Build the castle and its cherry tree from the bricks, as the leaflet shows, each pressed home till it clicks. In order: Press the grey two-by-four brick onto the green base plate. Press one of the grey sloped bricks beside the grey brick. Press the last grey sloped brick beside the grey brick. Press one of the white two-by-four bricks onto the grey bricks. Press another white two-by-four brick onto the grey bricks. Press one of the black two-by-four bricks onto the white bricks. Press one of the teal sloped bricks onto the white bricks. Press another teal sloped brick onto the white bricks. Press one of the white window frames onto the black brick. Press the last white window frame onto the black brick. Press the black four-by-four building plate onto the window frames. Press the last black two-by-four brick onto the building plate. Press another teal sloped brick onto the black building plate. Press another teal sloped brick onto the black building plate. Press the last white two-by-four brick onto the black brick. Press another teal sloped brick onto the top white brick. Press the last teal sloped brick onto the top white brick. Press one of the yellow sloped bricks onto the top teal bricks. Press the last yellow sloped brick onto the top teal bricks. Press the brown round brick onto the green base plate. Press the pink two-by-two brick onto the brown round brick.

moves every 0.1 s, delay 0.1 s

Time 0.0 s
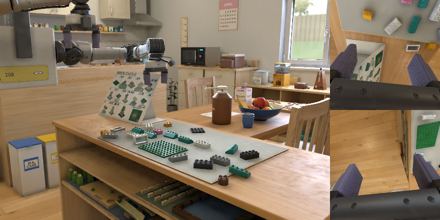C512 R427501535500600500576500565094e350469511 L489545634500600500424500435094e454511707

hold
R500498500 L500498500
R500492500e500491500 L500491500e500491500
R500483500e500482500 L500483500e500482500
R501475500e500476500 L500475500e500476500
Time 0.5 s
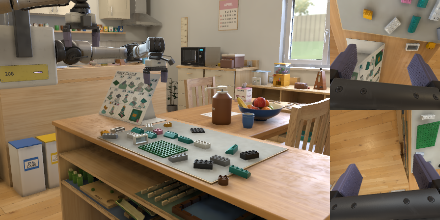C512 R427499535500600500576500565094e350468512 L489543634500600500424500435094e454510707

R500472500e500475501 L500472500e500476500
R500473500e500476501 L500473500e500476500
R500476500e500477501 L500477500e500477500
R500479500e500479500 L500480500e500479500
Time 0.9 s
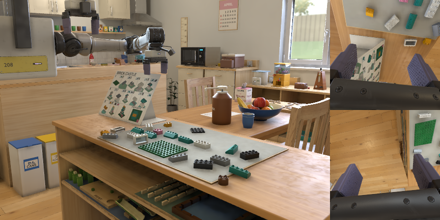C512 R427488535500600500576500565094e350457512 L489532634500600500424500435094e454500706

R500479500e500479500 L500479500e500479500
R500481500e500480499 L500480500e500479500
R500486500e500482498 L500486500e499481501
L500494500
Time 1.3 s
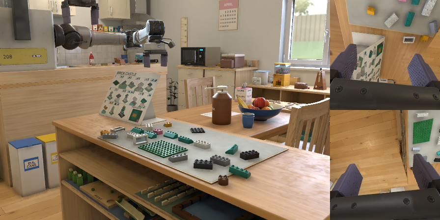C512 R427479535500600500576500565094e350449512 L489524634500600500424500435094e454491706

R500499500
hold
hold
hold
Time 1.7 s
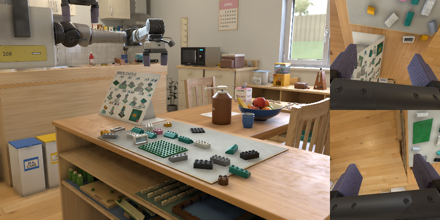C512 R427479535500600500576500565094e350446511 L489523634500600500424500435094e454488707

hold
B502500504
B505500511
B509500520
B513500528
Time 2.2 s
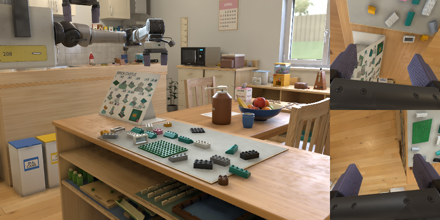C512 R429479536500600500575500566094e352446511 L489523635500600500425500434094e454488708

B516500535
B520500542
B524499549
B528498556
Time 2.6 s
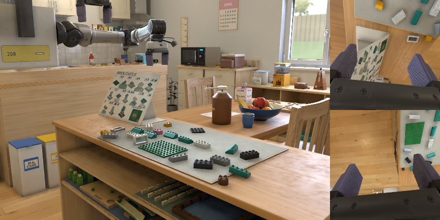C512 R440479541500600500569500573094e366446509 L491523645500600500431500427094e449488714

B531496562
B534494568
B538492573
B540490577
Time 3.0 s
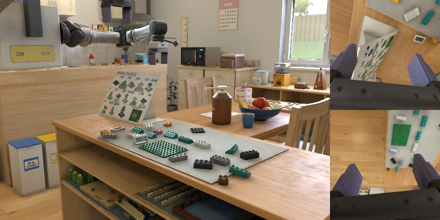C512 R460479551500600500555500584094e392446507 L492523663500600500445500417094e438489723

B542487580
B544483583
B545480586
B545477588
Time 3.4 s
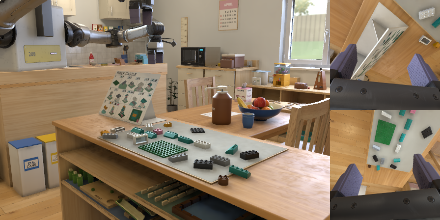C512 R481479566500600500535500594094e425446508 L486523682500600500465500406094e420489729

B543474589
B542471589
B539469587
B536467586
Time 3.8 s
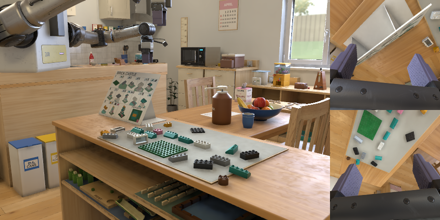C512 R497479583500600500510500599094e458446513 L473523697500600500490500401094e398489726

B533465585
B530465582
B527466579
B523467575
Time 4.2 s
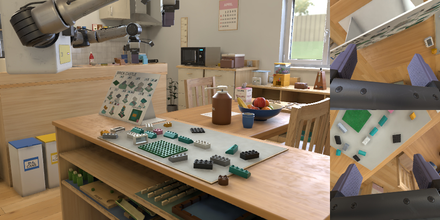C512 R504479599500600500486500599094e483446522 L454523704500600500514500401094e374489714

B518468570
B515471564
B513474559
B510477552
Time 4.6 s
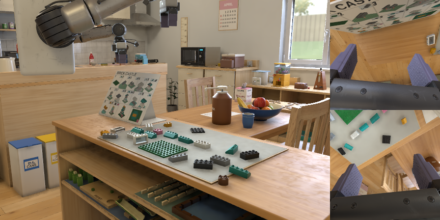C512 R504479612500600500466500594094e500446532 L434523704500600500534500406094e353489698

B507479545
B505483538
B504486531
B503490523
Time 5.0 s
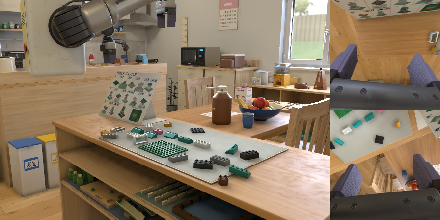C512 R501479620500600500454500589094e507446540 L419523702500600500546500411094e340489684

B501494515
B500497507
hold
hold
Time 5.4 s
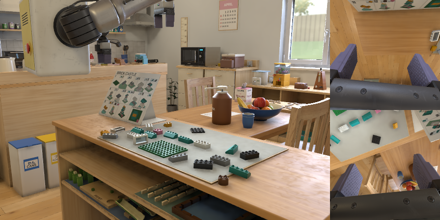C512 R499479623500600500449500586094e509446543 L413523701500600500551500414094e335488679

hold
hold
R503501494500499500484
R506503486
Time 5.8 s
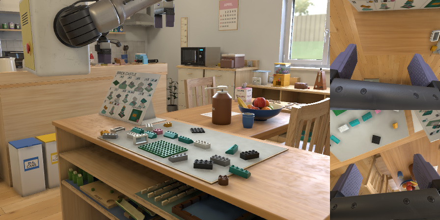C512 R499479623500600500449500586094e509446543 L414523701500600500551500414094e336488679

R512509473500497500500
R517516462500496500500
R520521455500496500500
R521523453500497500500
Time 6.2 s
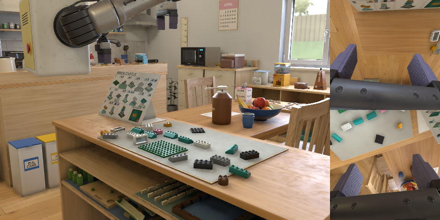C512 R504482613500600500446500584087e516448533 L414523701500600500551500414094e336488679

R521524454499497500500e520512453
R520524454499497501500e517513453
R520525454500497501500e514514454
R521527454500497500500
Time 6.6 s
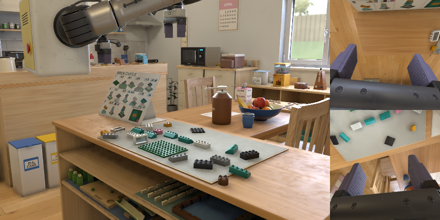C512 R512492594500600500442500582078e525454513 L414523701500600500551500414094e335488679

R520527454499497500500
R520527455
R520528455500498500500
R520529456500497500500
